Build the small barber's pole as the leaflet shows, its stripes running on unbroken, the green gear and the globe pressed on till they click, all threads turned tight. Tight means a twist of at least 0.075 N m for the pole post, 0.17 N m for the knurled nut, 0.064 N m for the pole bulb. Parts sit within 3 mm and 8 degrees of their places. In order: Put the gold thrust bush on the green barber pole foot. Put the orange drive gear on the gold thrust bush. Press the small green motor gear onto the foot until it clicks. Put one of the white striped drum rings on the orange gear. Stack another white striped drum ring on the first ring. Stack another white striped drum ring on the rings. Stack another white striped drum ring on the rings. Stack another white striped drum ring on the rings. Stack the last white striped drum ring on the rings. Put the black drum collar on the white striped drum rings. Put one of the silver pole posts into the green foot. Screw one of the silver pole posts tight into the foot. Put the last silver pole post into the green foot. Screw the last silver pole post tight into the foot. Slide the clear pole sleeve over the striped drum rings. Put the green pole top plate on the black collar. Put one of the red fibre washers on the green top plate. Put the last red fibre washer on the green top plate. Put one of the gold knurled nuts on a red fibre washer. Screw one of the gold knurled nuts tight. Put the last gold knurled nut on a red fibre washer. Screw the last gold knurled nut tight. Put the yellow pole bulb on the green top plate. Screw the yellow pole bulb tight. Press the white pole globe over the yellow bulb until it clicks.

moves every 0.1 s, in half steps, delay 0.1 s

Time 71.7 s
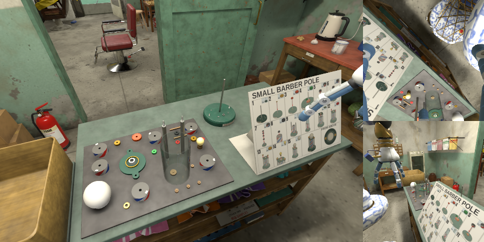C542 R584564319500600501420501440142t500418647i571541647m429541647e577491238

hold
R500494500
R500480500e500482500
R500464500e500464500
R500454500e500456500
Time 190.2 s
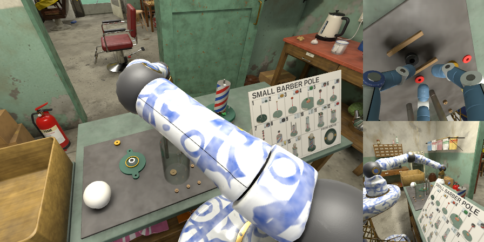C542 R493635390524595480574469440027t500478646i519511646m481510646e480546326

hold
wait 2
R504500503
R507504505
R507506505
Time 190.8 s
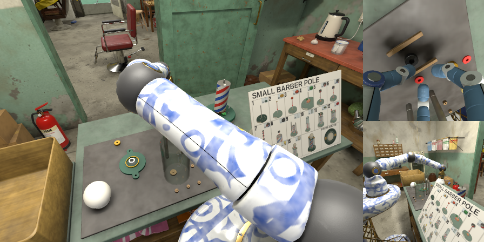C542 R494635390524595481574469440027t500478646i519511646m481510646e481546327

R507506505
R505508502
R503510501500502500500
R500512500
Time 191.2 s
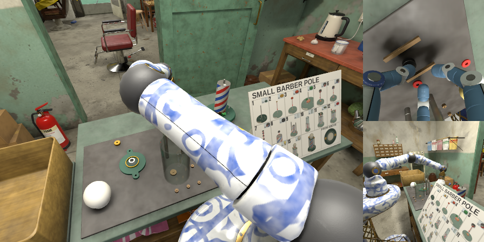C542 R495637391524595480574469440027t500478646i519511646m481510646e481547328

R500510500500500500500
R500498500
Rt500497501
Rt500498501
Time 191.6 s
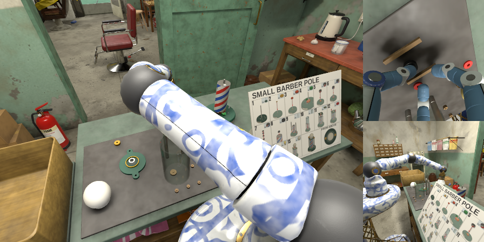C542 R495638391524595480574469440027t500479646i519511646m481510646e481548328

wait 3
R499502498
R495504498
R484504495
R476502493
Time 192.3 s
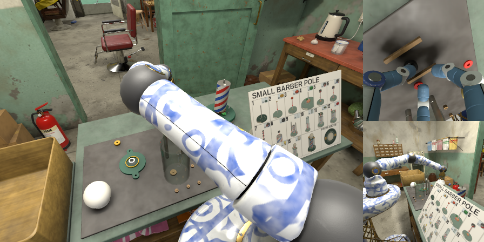C542 R494638391524595481574469440026t500480646i519511646m481510646e481548327

R472502490t500497501
R470502491
R470502491t500496501
R473502492
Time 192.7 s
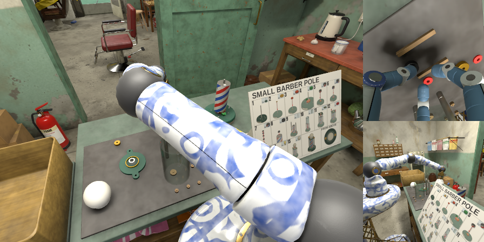C542 R488638389524595481574469440026t500480646i519511646m481510646e479548325

R477502492
R483502493500500500500t500495502
R489502497
hold
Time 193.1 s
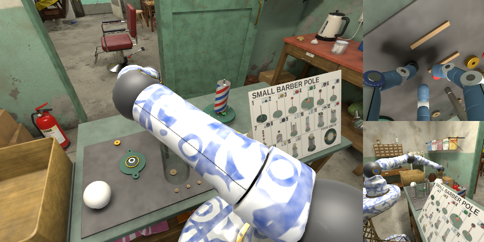C542 R484638387524595481574469440026t500479646i519511646m481510646e478548324

Rt500495502
hold
R502500499t500492502i502501500m498501500
R501484497503500505500
R500464500508502511500t500492502
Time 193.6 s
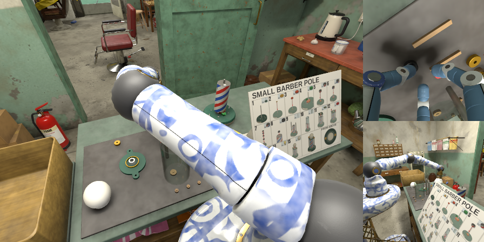C542 R484637387523595481574470440030t500476647i520511646m481511646e478546323

R496448505517502518500t500499500m499501500
R490450510522502524500t500503499
R489492513521502523500t500505498
R491540509517502518500t500504499e497496495
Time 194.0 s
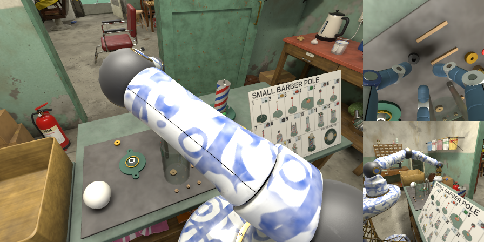C542 R482628389508599493576490436034t500473647i521512646m479512646e478534319

R497548506511502512500
R501530502506500506500
R500512500
hold
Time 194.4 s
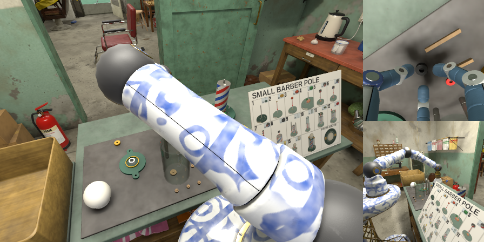C542 R481637390500600500576500435032t500476646i521512646m479512646e477535319

R500500500
hold
R500500500
R497508499
R496516497
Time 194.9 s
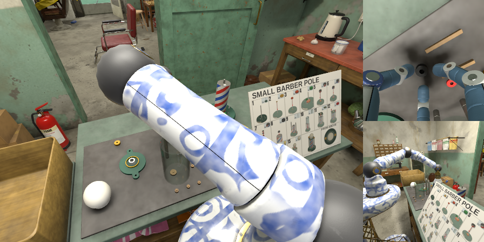C542 R480637390500600500576500435032t500476646i521512646m479512646e477536319

R497518499
R498516501
R500510500
hold
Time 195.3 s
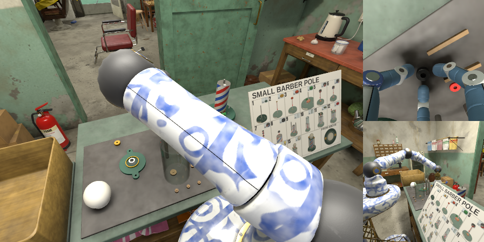C542 R480641390500600500576500435032t500476646i521512646m479512646e477538320

hold
hold
R500500500t500505500i496498500m504498500
R500502500i491495500m508495500
Rt500505500m506497500
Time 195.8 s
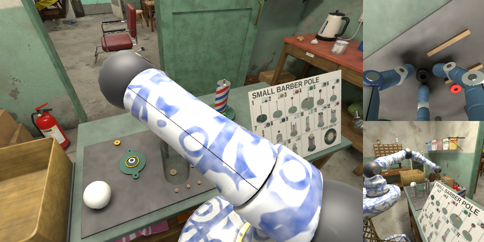C542 R480641390500600500576500435028t500479647i520511646m481511646e477538320

Rt500505500i496498500m504498500
Rt500505500m503498500
Rt500502499i496498498m504497498
Rt500504497i491495495m509495495
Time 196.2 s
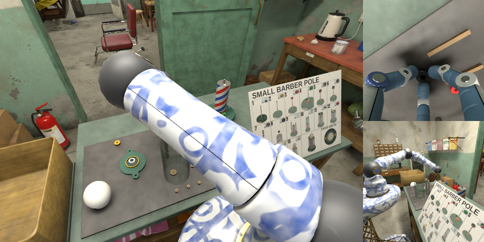C542 R480641390500600500576500435018t500483647i515509647m485509647e477538320

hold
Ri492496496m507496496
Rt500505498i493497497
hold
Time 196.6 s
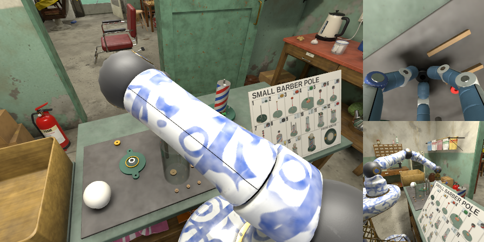C542 R480641390500600500576500435016t500482646i514507646m486508646e477538320

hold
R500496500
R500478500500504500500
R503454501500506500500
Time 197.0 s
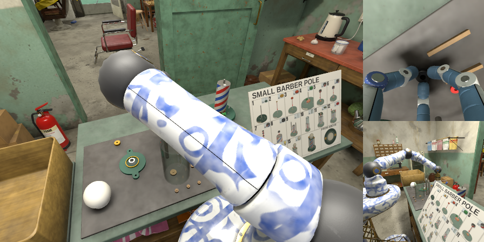C542 R480639390500600500575500434016t500483646i514507646m486508646e477537319

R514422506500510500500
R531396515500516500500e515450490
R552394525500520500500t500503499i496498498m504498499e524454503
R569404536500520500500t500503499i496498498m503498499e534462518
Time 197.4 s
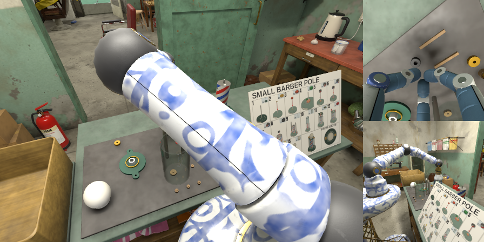C542 R486620393500600500568500426004t500487644i507504643m492504643e480527318

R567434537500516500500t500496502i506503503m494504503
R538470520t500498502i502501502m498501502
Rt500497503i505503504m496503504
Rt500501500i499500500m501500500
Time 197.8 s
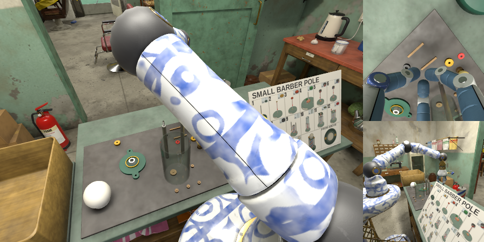C542 R495611398500600500562500422009t500486646i510506645m489506645e485523321

Rt500500501i502502501m498501501
R500498500t500499500i502501500m498501500
R500484500500490500500t500493501i508504501m492504501
R499466498500476500500t500490500i510505501m491505501
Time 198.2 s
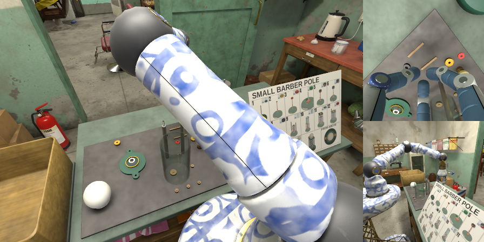C542 R495610398500600500565500424014t500484647i513507646m487507646e485523321

R494442497500454500500
R486420494500432500500
R468428487498422501500
R450452479497418499500
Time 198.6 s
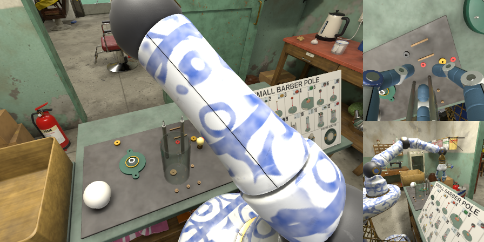C542 R492595397499600501592501460031t500476646i521512647m480511647e489514317

R444500476499416498500e491488480
R448548478500416500500e484508488
R462582484500418500500
R476600490500418500500
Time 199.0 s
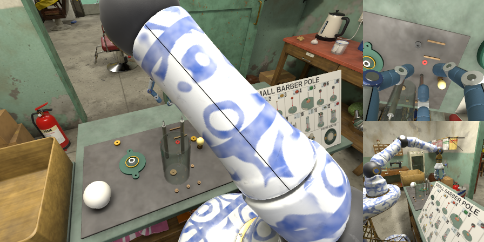C542 R481603392500600500598500521032t500476646i521512647m480512647e487514315

R487604493500422500500
R493602495500428500500
R497596499500434500500
R500592500500436500500
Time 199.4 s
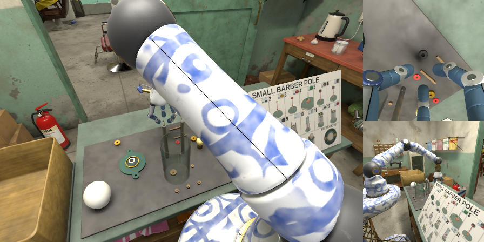C542 R479625391500600500572500570032t500476646i521512647m480512647e486522321

R500570500500450500500
R500548500500466500500
R502524499501484502500
R502508499501494502500
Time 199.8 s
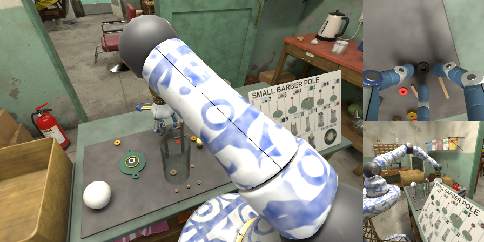C542 R479637391500600500550500586032t500476646i521512647m480512647e487527325

hold
hold
R500500500
R500502500
R498506501
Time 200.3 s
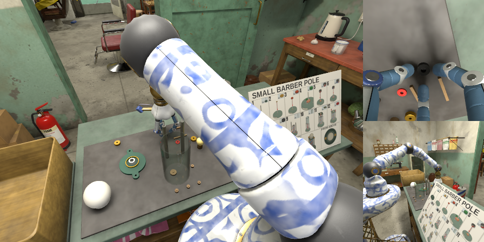C542 R479637391500600500550500587032t500476646i521512647m480512647e487527325

R498510501e492510498
R500510500
R499508498
R500510500
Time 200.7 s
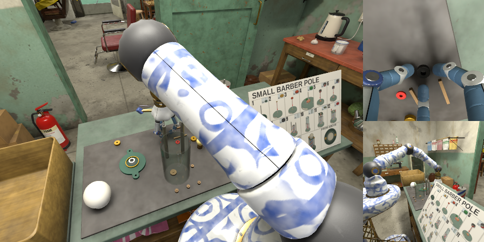C542 R478639391500600500550500587032t500476646i521512647m480512647e486529325

R500510500
R500510500
R500510500
R500510500
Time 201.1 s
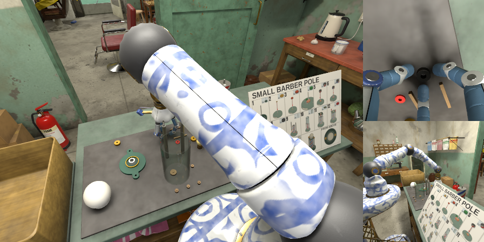C542 R478641391500600500550500587031t500476646i521512647m480512647e486530326

R500500500
Rm500501500
Ri500501500
hold
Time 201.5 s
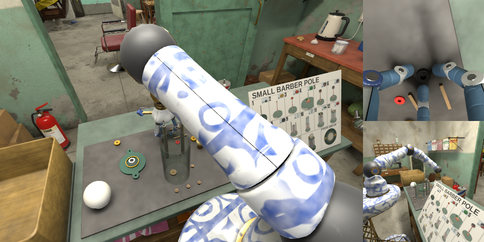C542 R478641391500600500550500587031t500476646i521511647m480512647e486530326

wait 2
Rt500503500i497499500m503498500
Rt500509500i496498500m504497500
Rt500507500
Ri496497500m504497500
Rt500503500i496497500m505498500
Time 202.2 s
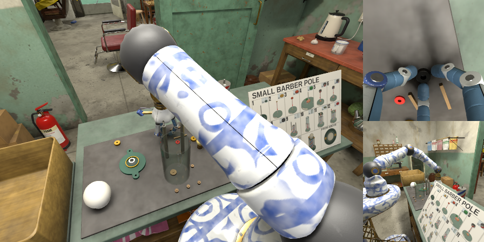C542 R478641391500600500550500587022t500483646i517510647m483510647e486530326

Ri496497500m504498500
R499500498t500501499i498499499m502499499
Rt500504497i494497496m506497496
Rt500508496i490495494m510494494
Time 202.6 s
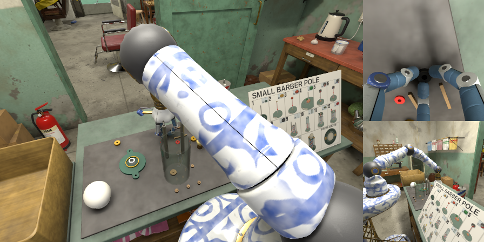C542 R478641391500600500550500587018t500484647i516509647m485508647e486530326

Rm511494494
Rm510495495
hold
Rm510494495
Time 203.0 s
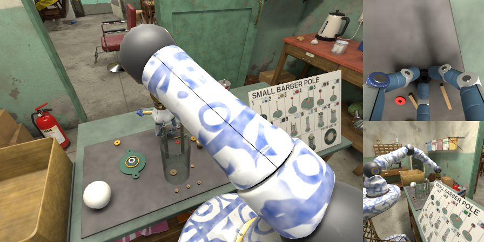C542 R478641391500600500550500587016t500485646i515508646m486508646e486530326

hold
hold
R501478502
R503454501500502500500
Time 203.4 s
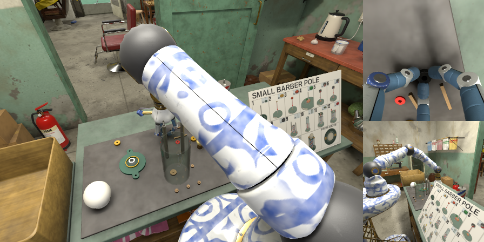C542 R478641391500600500550500587016t500485646i515508646m485508646e486529325

R509424504500504500500
R518400508498504501500
R534394516497504499500
R548398522499506498500
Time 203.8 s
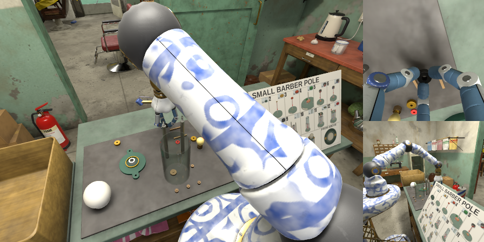C542 R481623392499600500552500585016t500485646i515508646m485508646e490518322

R564408531499506498500
R576422536498504501500
R587438544498504501500e542488523
R595448547499506498500
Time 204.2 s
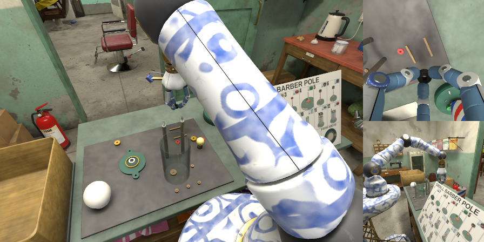C542 R496604400499600500555500583016t500485646i515508646m485508646e499512325

R598458547499506498500
R601464548500504500500
R602466550500504500500
R602466550500504500500
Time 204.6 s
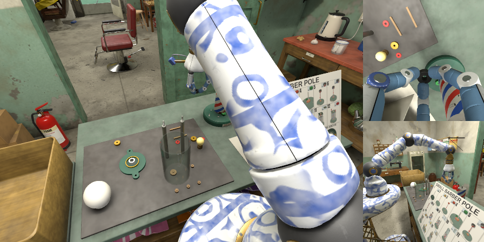C542 R517595411500600499558501581016t500485646i515508646m485508646e511513334

R602466550500504500500
R598468547502504499500
R579478537502504499500
R555488527
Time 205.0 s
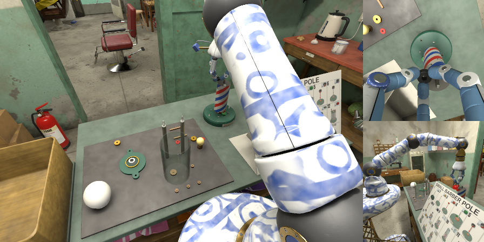C542 R538588422500600500561500579016t500485646i515508646m485508646e525520343

R529494516
R513498507
hold
hold
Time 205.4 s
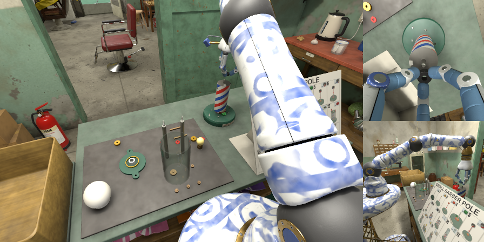C542 R544587425500600500561500579016t500485646i515508646m485508646e529522345

hold
R497500499
R497504499
R496508500
